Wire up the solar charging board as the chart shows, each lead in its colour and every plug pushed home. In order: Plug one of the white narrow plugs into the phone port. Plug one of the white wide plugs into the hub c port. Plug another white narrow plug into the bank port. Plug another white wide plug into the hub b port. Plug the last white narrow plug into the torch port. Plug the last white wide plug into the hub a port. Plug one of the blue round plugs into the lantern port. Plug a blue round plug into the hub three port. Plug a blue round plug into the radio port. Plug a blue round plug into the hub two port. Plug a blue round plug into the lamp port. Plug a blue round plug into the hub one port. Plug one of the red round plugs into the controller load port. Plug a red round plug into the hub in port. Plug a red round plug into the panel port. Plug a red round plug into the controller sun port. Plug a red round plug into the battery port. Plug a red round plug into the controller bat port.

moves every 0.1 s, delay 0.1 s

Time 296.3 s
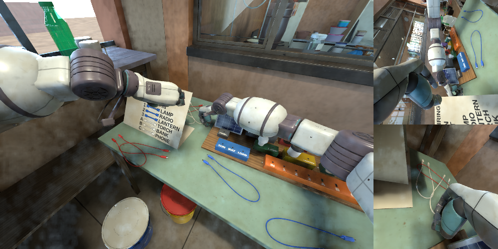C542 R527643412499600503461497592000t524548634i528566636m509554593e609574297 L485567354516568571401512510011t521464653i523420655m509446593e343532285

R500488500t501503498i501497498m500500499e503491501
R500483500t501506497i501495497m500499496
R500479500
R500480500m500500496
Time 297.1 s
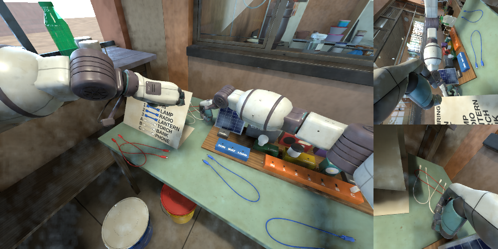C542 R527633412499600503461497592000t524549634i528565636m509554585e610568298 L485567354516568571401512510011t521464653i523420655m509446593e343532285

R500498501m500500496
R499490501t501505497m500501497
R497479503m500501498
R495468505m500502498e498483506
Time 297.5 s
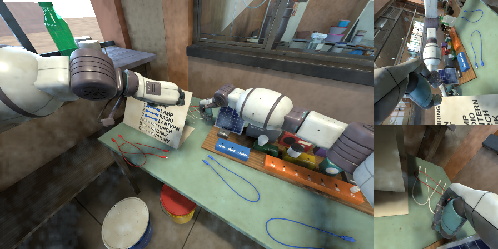C542 R527630413499600503461497592000t524549634i528565636m509554581e610568298 L485567354515568571401512510011t521464653i523420655m509446593e343532285

R494462506e497479507
R494458507e495478508
R493458509e492479509
R492458512499500499500e488478511
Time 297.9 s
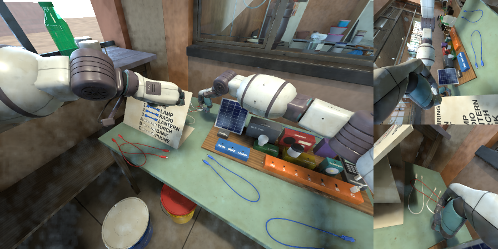C542 R524615415499600503461497592000t524548634i528565636m509556579e609561301 L485567354515568571401512510011t521464653i523420655m509446593e343533285

R490459515e484478513
R489460518e480479514
R488462521499500499500e475479515
R488463524e471481515
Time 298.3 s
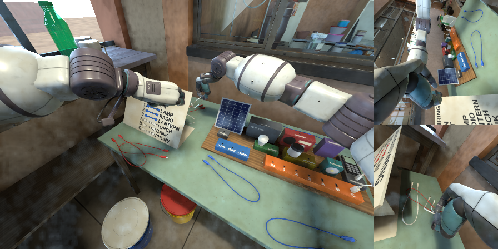C542 R520598422499600502461498592000t524548634i528565636m509556579e603552306 L485567354515568571401512510011t521464653i523420655m509446593e343532285

R487466525e468481516
R487465526500500500500e467478515
R488465524
R490461520500500499500
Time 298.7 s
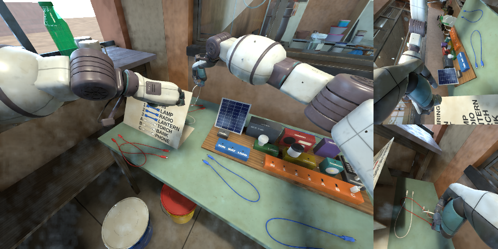C542 R515582433500600500461500592000t524548634i528565636m509556579e587541313 L485567354515568571401512510011t521464653i523420655m509446593e343532285

R493459516
R496458509
R499459503
R501463498e498478499
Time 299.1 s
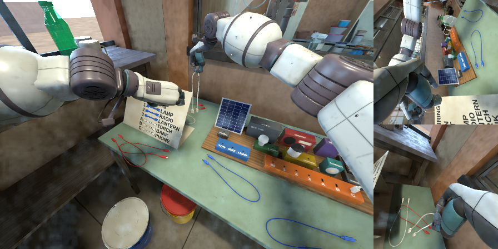C542 R513567437500600500461500592000t524548634i528565636m509556579e579535316 L486567354515568571401512510011t521464653i523420655m509446593e343532285

R502466496
R503472495
R502476495
R502481496
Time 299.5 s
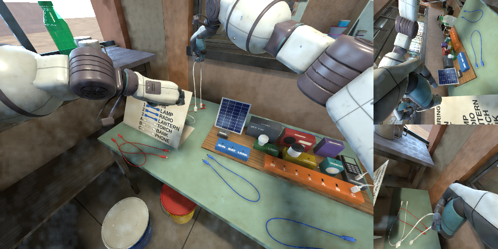C542 R514554436500600500461500592000t524548634i528565636m509556579e579527315 L485567354516568571401512510011t521464653i523420655m509446593e343532285

R502485498
R501492499
hold
hold
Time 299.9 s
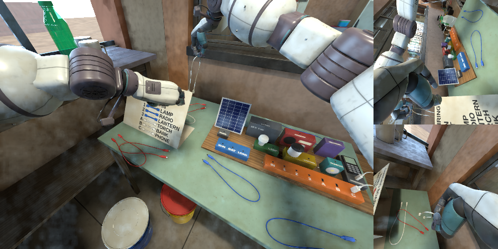C542 R514549435500600500461500592000t524548634i528565636m509556579e579524315 L485567354516568571401512510011t521464653i523420655m509446593e343532285

hold
hold
hold
hold
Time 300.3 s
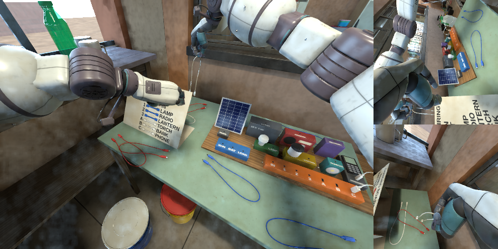C542 R514549435501600500461500592000t524548634i528565636m509556579e579524315 L485567354515568571401512510011t521464653i523420655m509446593e343532285

hold
hold
hold
hold
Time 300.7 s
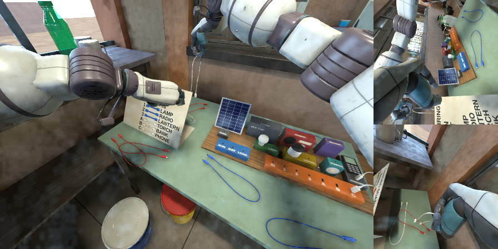C542 R514549435501600500461500592000t524548634i528565636m509556579e579524315 L485567354515568571401512510011t521464653i523420655m509446593e343532285

hold
hold
hold
hold
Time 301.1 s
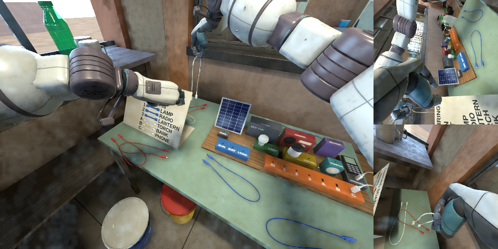C542 R514549435501600500461500592000t524548634i528565636m509556579e579524315 L485567354516568571401512510011t521464653i523420655m509446593e343532285

hold
hold
hold
hold
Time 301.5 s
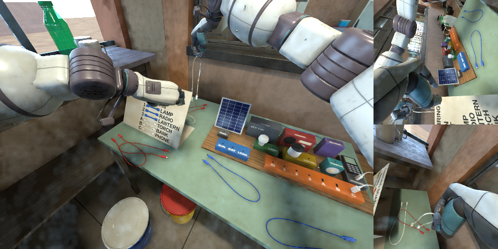C542 R514549435501600500461500592000t524548634i528565636m509556579e579524315 L485567354516568571401512510011t521464653i523420655m509446593e343532285

hold
hold
hold
hold
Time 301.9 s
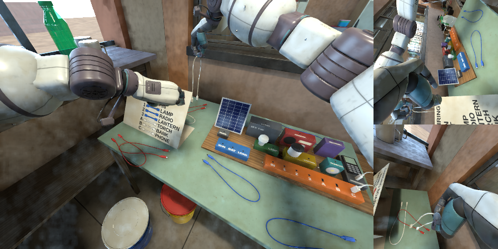C542 R514549435501600500461500592000t524548634i528565636m509556579e579524315 L485567354516568571401512510011t521464653i523420655m509446593e343532285

hold
hold
hold
hold
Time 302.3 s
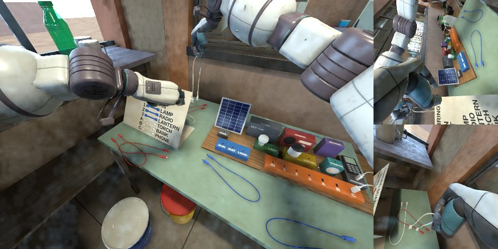C542 R514549435501600500461500592000t524548634i528565636m509556579e579524315 L485567354516568571401512510011t521464653i523420655m509446593e343532285

hold
hold
hold
hold
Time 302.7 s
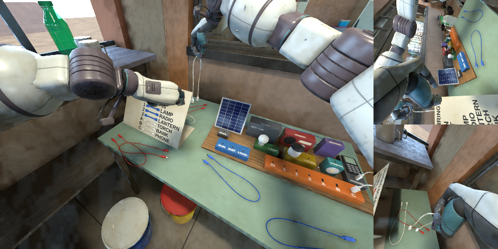C542 R514549435501600500461500592000t524548634i528565636m509556579e579524315 L485567354516568571401512510011t521464653i523420655m509446593e343532285

hold
hold
hold
hold
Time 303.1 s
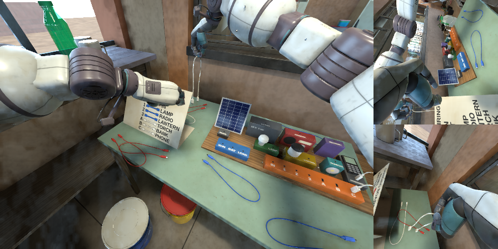C542 R514549435501600500461500592000t524548634i528565636m509556579e579524315 L485567354516568571401512510011t521464653i523420655m509446593e343532285

hold
hold
hold
R503499493 L490500506500497500500
R506499486 L478500512500493500500
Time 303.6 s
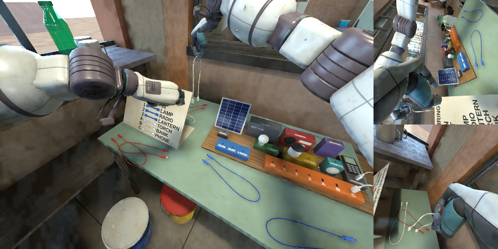C542 R514549435501600500461500592000t524548634i528565636m509556579e579524315 L485567354515568571401512510011t521464653i523420655m509446593e343532285

R509498480 L468500518500490500500
R509498476 L463499520500489500500
R510498474e531500489 L459499523500488500500e489500478
R511498473499499501500e532500486 L457500525500487500500
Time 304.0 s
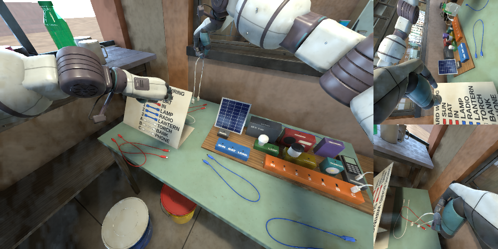C542 R518548426501600501461499592000t524548634i528565636m509556579e589525312 L471567362506569572401512496011t521464653i523420655m509446593e339534279

R512497467499498501500e535501484 L457500525500487500500
R513497460499497501500e538503482 L458501524500487500500
R512499452499497500500e540504479 L461500522500487500500
R509497448499497500500e538502478 L464498521500488501500
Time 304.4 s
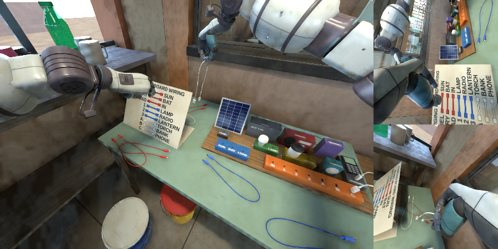C542 R523548409500600501458499591000t524548634i528565636m509556579e608526303 L452567373491569572404513476011t521464653i523420655m509446593e334535269

R504498446499496500500e534503479 L468499518501490501500
R501500447498496500500e530504480 L472501516500491500500
R495500448498495500500e524503483 L477500513500493500500
R489499450498495501500e518499486 L482498511500494500500
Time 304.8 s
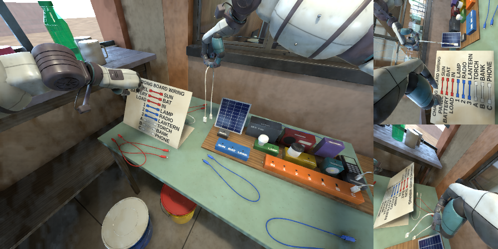C542 R523547390501600501454499589000t524548634i528565636m509556579e618527296 L441567379483569570407513465011t521464653i523420655m509446593e333535267

R482504452498494501500 L489501506
R476504455498494500500
R469507459499495500500
R464510462499495500500e494500505
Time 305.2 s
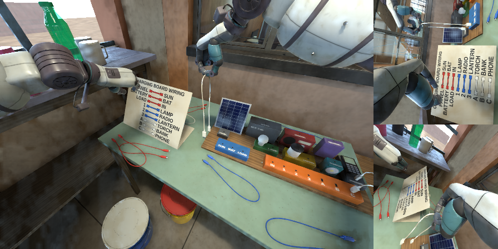C542 R516549371500600501448499585000t524548634i528565636m509556579e624528292 L437567382480569570409513462011t521464653i523420655m509446593e332535266

R464516465499495500500e492504507
R468522468499494500500e494508506
R475527471499494501500e496512504
R482530474499495501500e498513502
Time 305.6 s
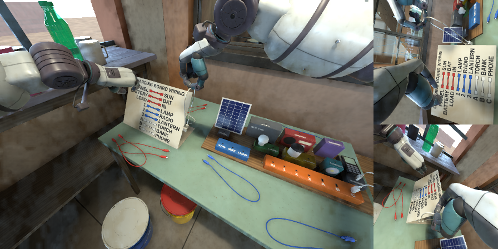C542 R501557356500600501441500580000t524548634i528565636m509556579e621531294 L437567381480569570409513462011t521464653i523420655m509446593e333535266

R486530476499496501500
R488531476499496500500
R492535475499496500500
R499538475500497501500
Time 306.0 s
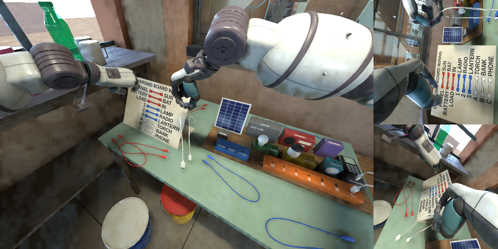C542 R496571346500600500436500577000t524548634i528565636m509556579e622538294 L437567382480569570409513462011t521464653i523420655m509446593e333535266

R510542475500497501500e519523484
R520543474499497500500e525522478
R525543472e529522473
R527542470500499500500e529523469
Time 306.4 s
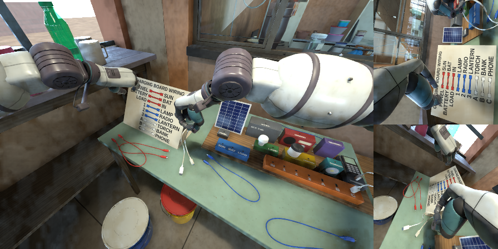C542 R500586337500600500434500575000t524548634i528565636m509556579e628545289 L437567381480569570408513462011t521464653i523420655m509446593e332535266

R528540469500499500500e529521466
R529538469e530519463
R529539469e528519462
R528539470e526517461
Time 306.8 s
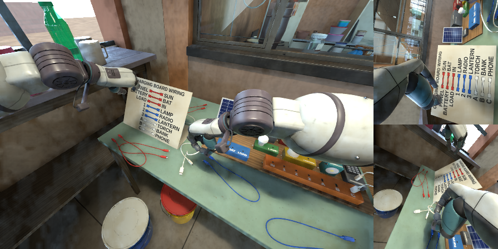C542 R512602324500600500433500574000t524548634i528565636m509556579e640554275 L437567381480569570408513462011t521464653i523420655m509446593e332535266

R527540471
R526538473
R524537475
R522535477
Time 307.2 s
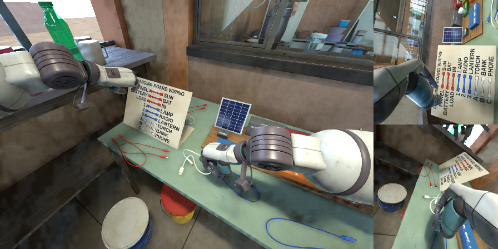C542 R524620311500600500433500574000t524548634i528565636m509556579e651562254 L437567381480569570408513462011t521464653i523420655m509446593e332535266

R520533479
R518531481e512505471
R515526485
R511522488
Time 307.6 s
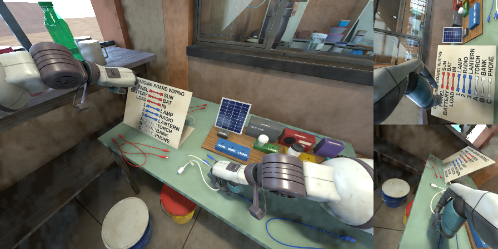C542 R530631304500600500433500574000t524548634i528565636m509556579e655565244 L437567381480569570408513462011t521464653i523420655m509446593e332535266

R509519491
R507517493
R506513495
R505510496
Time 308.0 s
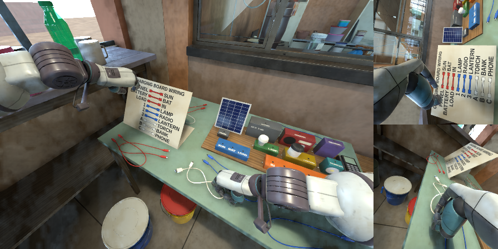C542 R534639300500600500433500574000t524548634i528565636m509556579e657566238 L437567381480569570408513462011t521464653i523420655m509446593e332535266

R503506498
hold
hold
hold
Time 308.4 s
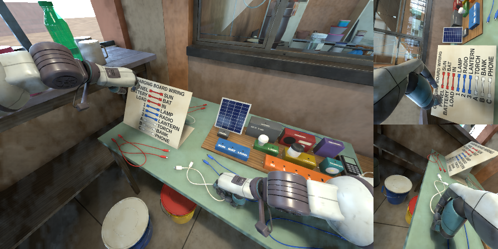C542 R535641300500600500433500574000t524548634i528565636m509556579e658567236 L437567381480569570409513462011t521464653i523420655m509446593e332535266

hold
R501500500i501497498m500499501
Rt501499499i500503499m500499505
Rt500491499i498511499m500500507
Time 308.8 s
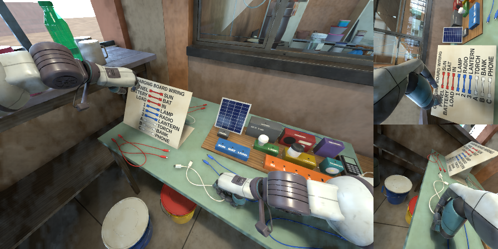C542 R535641300500600500433500574000t524548634i528565636m509555580e658567236 L437567381480569570409513462011t521464653i523420655m509446593e332535266

Rt500487501i498515500m500501509
Rt500489500m500500508
R501499500m500499506
R501491500m500499504
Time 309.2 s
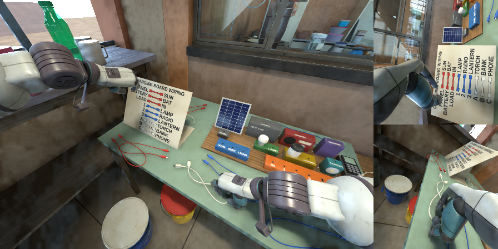C542 R535641300500600500433500574010t524537634i526580635m509555590e658567235 L437567381480569570409513462011t521464653i523420655m509446593e332535266

R500481500
R500472501
R500469501e503483502
R500472502
